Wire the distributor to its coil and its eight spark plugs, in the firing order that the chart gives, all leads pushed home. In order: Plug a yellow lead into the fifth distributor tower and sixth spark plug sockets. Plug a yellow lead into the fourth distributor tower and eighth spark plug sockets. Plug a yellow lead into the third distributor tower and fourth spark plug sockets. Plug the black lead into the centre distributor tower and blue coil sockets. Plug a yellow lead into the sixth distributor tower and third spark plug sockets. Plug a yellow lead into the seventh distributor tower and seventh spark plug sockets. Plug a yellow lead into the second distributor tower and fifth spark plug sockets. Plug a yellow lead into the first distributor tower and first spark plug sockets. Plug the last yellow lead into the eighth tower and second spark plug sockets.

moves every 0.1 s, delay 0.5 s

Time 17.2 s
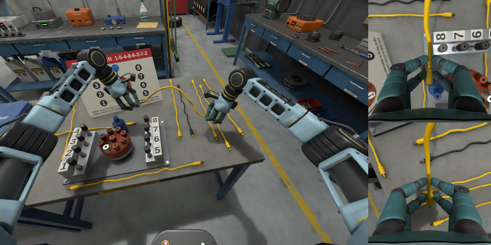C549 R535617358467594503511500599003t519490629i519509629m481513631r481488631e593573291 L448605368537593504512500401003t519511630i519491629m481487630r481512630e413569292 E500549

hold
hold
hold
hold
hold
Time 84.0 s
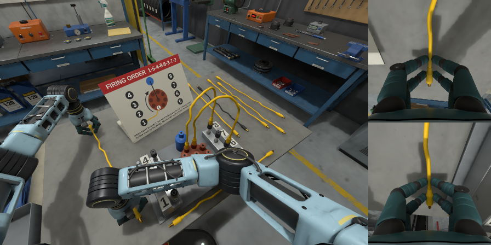C549 R461637274501600500576500565003t518489629i519509629m481512630r481487630e536587286 L391636358499600501423500436003t518511629i519491629m481488630r481512630e402577281 E500549

B490496501
B491496501
B491497501
B492497501
B493497500
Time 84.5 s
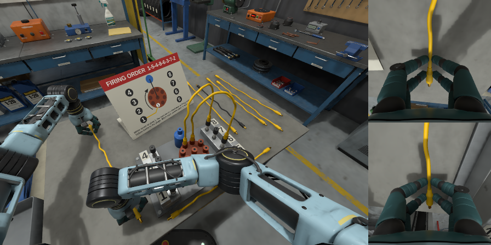C549 R461637274501600500576500565003t518489629i519509629m481512630r481487630e537587286 L391637358499600501423500436003t518511629i519491629m481488630r481512630e402577281 E500549

B494498500
B495498500
hold
B498499500
hold
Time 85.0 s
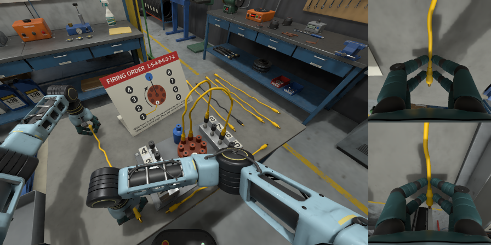C549 R461637274501600500576500565003t518489629i519509629m481512630r481487630e536587286 L391637358499600501423500436003t518511629i519491629m481488630r481512630e402577281 E500549

hold
B498499501
B496499501
B494498500
B493497500
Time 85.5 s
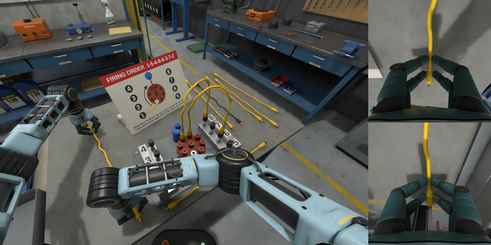C549 R461637274501600500576500565003t518489629i519509629m481512630r481487630e536587286 L391637358499600501423500436003t518511629i519491629m481488630r481512630e402577281 E500549

B493497501
B492497501
B491496501
B490496501
B490496501
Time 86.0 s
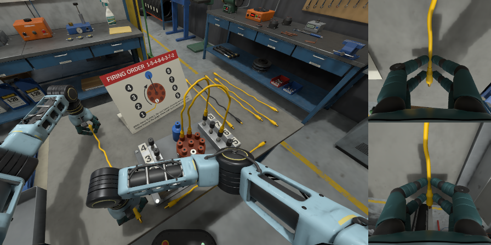C549 R461637274501600500576500565003t518489629i519509629m481512630r481487630e537587286 L391637358499600501423500436003t518511629i519491629m481488630r481512630e402577281 E500549

B490496500
B491496500
B491497501
B491497501
B492497501
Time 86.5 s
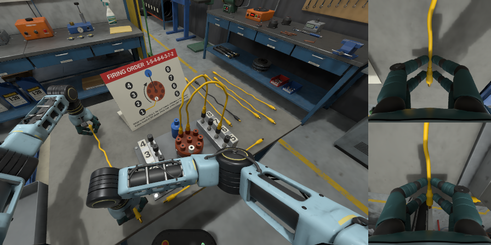C549 R461637274501600500576500565003t518489629i519509629m481512630r481487630e536587286 L391637358499600501423500436003t518511629i519491629m481488630r481512630e402577281 E500549

B494497500
B495498500
B496498500
B497499501
hold
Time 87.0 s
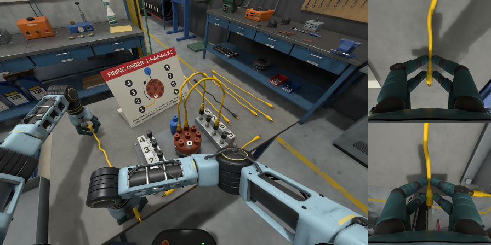C549 R461637274501600500576500565003t518489629i519509629m481512630r481487630e536587286 L391637358499600501423500436003t518511629i519491629m481488630r481512630e402577281 E500549

B498500500
B497499500
B495498500
B493497501
B491496501
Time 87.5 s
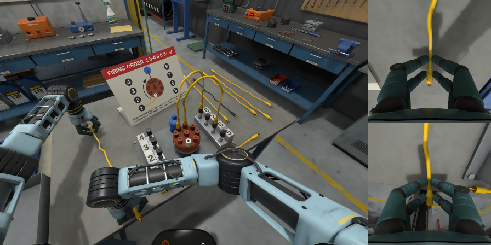C549 R461637274501600500576500565003t518489629i519509629m481512630r481487630e536587286 L391637358499600501423500436003t518511629i519491629m481488630r481512630e402577281 E500549

B492497501
B493497500
B495498500
hold
hold
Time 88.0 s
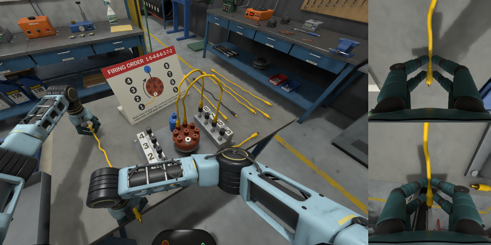C549 R461637274501600500576500565003t518489629i519509629m481512630r481487630e536587286 L391637357499600501423500436003t518511629i519491629m481488630r481512630e402577281 E500549

hold
hold
hold
hold
hold
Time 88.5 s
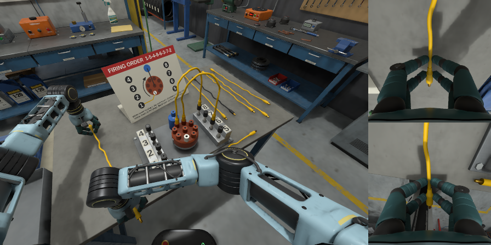C549 R461637274501600500576500565003t518489629i519509629m481512630r481487630e536587286 L391636358499600501423500436003t518511629i519492629m481488630r481512630e402577281 E500549

hold
R502486501502499502500 L501488497499498499500
R503471504504498503500 L503477494498495498500
R508459512507497507500 L507473488496490496500
R514457519510496509500 L512477482493486494500
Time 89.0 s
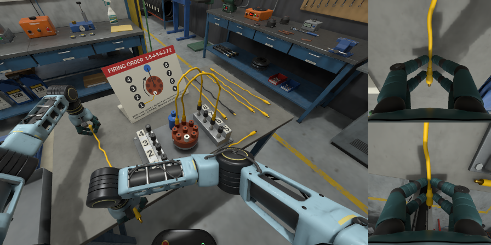C549 R461637274501600500576500565003t518489629i519509629m481512630r481487630e536587286 L391637358499600501423500436003t518511629i519492629m481488630r481512630e402577281 E500549

R518460525512494511500 L515486479492483492500
R521465528513493512500 L518493478492482491500i500529481
R521471530513493512500e540487517 L518498478493481490500
R521474530512493512500 L518499478493482489500
R521475530511492512500 L518498479493482488500
R521476530510492511500 L518496480493483488500
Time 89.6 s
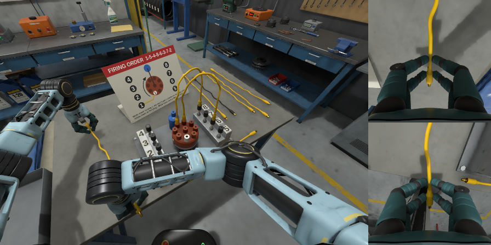C549 R463625278493600507574500567003t518489629i519509629m481512630r481487630e541584290 L393629355504600497430500428003t518511629i519492628m481488630r481512630e400576280 E500549

R521477530509492511500 L519494483494483487500
R521478529509492510500 L519491485495483487500
R520479528508492510500 L518488487496483486500
R519481528508492510500 L518486489496484486500
R519483527507493511500 L519485491497484485500
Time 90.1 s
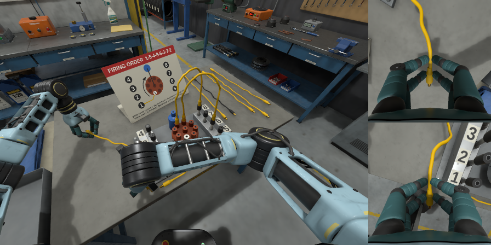C549 R471612291473594523566500575003t518489629i519509629m481512630r481487630e558579296 L401627345520597490453500412003t518511629i519492628m481488630r481512630e397578275 E500549

R519484527507493511500e541497489 L520484493497484485500
R518486526507493512500e539498486 L521483494498484485500
R517488526507494512500e537500484 L522483495499485485500
R517492525507494513500e536504480 L523484497500485484500
R517495525508495514500e533505478 L523485498500485484500
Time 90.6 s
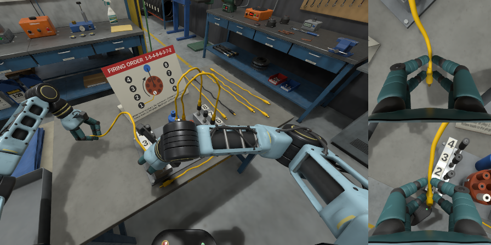C549 R479603303457585530557500582003t518489629i519509629m481512630r481487630e577577296 L408624340539591490475501403003t518511630i519492628m481488630r481512630e394581268 E500549

R516499524508495515500 L524486499501485484500
R516501523508496516500 L525487499502485484500e498510481
R515503522508496517500 L526487500503485485500
R515505521508497517500 L526488501503485485500
R514506520508499517500 L527488501504485485500
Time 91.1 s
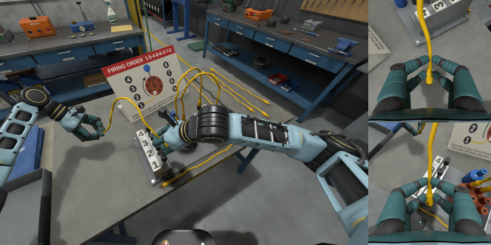C549 R487596317438571533547500588003t518489629i519509629m481512630r481487630e594577290 L418616338562579501501500400003t518511630i519492628m481488630r481512630e392585262 E500549

R514507519508500517500 L527488501505485485500
R512506516508501516500 L527488500505484486500
R512505514508502516500 L527488500506484486500
R511503511507504514500 L526487499507484487500
R510501509506506513500 L525486498507484487500
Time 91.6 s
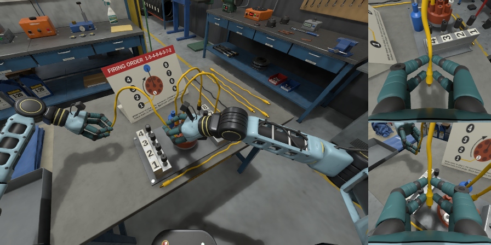C549 R493596328421550535541500591003t518489629i519509629m481512630r481487630e606580279 L429610339576562519525500403003t518511630i519492628m481488630r481512630e391590253 E500549

R508498505505507511500 L525484497508484488500
R506495502505508509500 L525484497508483488500
R505493500505510508500 L525484497509483489500
R504492499504512506500 L524485497509483490500
R501493500503512505500 L524487499509483491500
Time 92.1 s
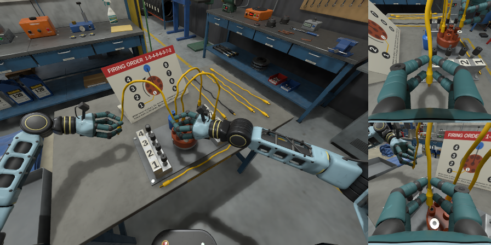C549 R498598335412525541543500590003t518489629i519509629m481512630r481487630e611582272 L441604340580543543547499412003t518511630i519492628m481488630r481512630e395598242 E500549

R499496502503513504500 L524491501509484491500
R495500504503511504500 L523496505508486493500
R492506506502510503500 L521503508507489494500
R488513509502507502500 L520510512506491496500
R485517511501505502500 L518516515505493497500
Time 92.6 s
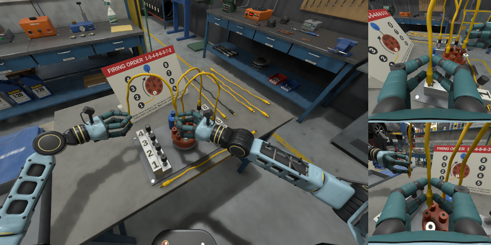C549 R500595337416509553554500584003t518489629i519509629m481512630r481487630e608595262 L452597340571523566568499427003t518511630i519492628m481488630r481512630e403606230 E500549

R489513508 L513513511
R494507504
L502502500
hold
hold
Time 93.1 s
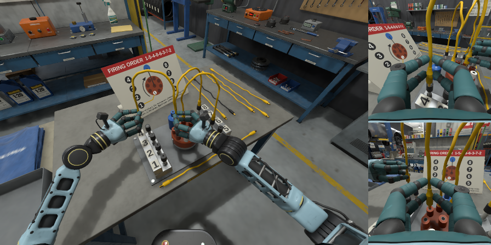C549 R498596340425503566566500575003t518489629i519509629m481512630r481487630e594610252 L461596343558508581582499442003t518511630i519492628m481488630r481512630e415613226 E500549

hold
hold
R500499499 L500500500
R500498499 L499500500
hold
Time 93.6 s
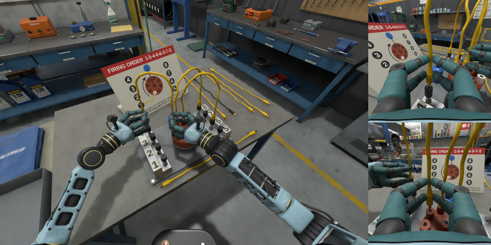C549 R495600342426502567567500574003t518489630i519508628m481512630r481487630e589612252 L464600346555505583584499445003t518511630i519492628m481488630r481512630e419614227 E500549

hold
hold
hold
hold
hold
hold
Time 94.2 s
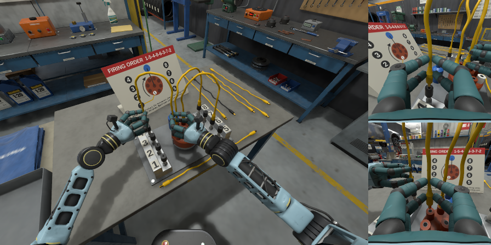C549 R495600342426502567567500574003t518489630i519508628m481512630r481487630e589612252 L464600347555505583584499445003t518511630i519492628m481488630r481512630e419614227 E500549

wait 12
R500504499502500501500 L501502499
R501508499502500502500 L501505500500500499500
R501510499 L501507500
R501509499 L501507499
R500507499 L501507499
R500507499 L500507499
L500505499
R500503499
Lm500534478r500464477
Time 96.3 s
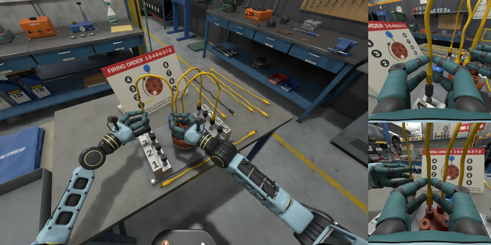C549 R495602342426500567567500574003t518489630i519508628m481512630r481487630e589612252 L464602347555505583584498445003t518511630i519492628m481488630r481512630e419614227 E500549

hold
hold
R500505500 L500505499
R500509500501500500500 L500509499
R500512500 L500512500
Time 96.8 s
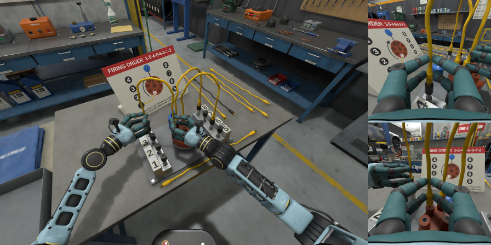C549 R495604343426499567567500574003t518489630i519508628m481512630r481487630e589612252 L464604347555504583584498445003t518511630i519492628m481488630r481513630e418614227 E500549

R500511500 L500512500
R500512500 L500513500
R499513501 L500513501
hold
hold
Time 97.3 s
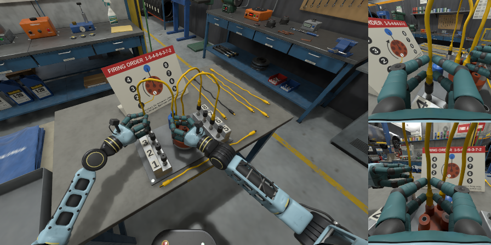C549 R495605343426499567567500574003t518489630i519508628m481512630r481487630e590612252 L464605347555504583584498445003t518511630i519492628m481488630r481512630e418614227 E500549

R500505501 L501506501r500465477
R500502501 L500503501
R500500501 L500500501
R500498501 L500498501
R500497500499500499500
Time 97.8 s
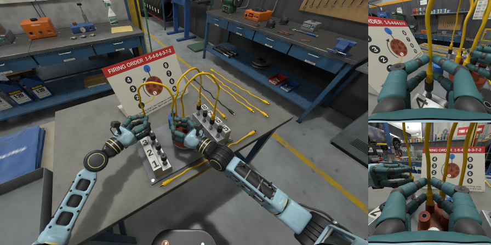C549 R495608343426497567567499574003t518489630i519508628m481512630r481488630e589612253 L464607348555503584584499445003t518511630i519492628m481488630r481512630e417614228 E500549

hold
hold
hold
Rt500521488i500472482m500467479r500534479 Li500528483m500534479r500465478
Rt500515492i500479488m500475486r500526486 Lt500485492i500520489m500526486r500473485
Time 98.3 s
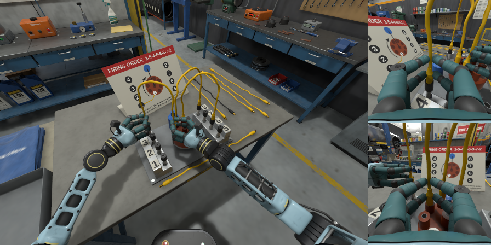C549 R495607343426498567567500574003t518489630i519508628m481512630r481488630e590612252 L464606347555504583584498445003t518511630i519492628m481488630r481512630e418614227 E500549

Rt500503498i500496498m500492496r500509496 Lt500497498i500503498m500509496r500491495
Rt500494501i500509502m500505500r500496500 L501499499t500506501i500491503m500495501r500504500
Rt500492502i500511503m500506501r500494501 Lt501507501i500488503m500493501r500506500
Rt500491502i500512503m500507501r500494501 Lt501508502i500487504m500493501r500505501
Rt500496501i500507502 Lt500504501i500492502
Ri500502501m500502501r500499501 Li500498500m500498500
Lt500499500r500501500
R503500497t500501500i500499500m500499500r500501500 L498499496m500501500r500499500
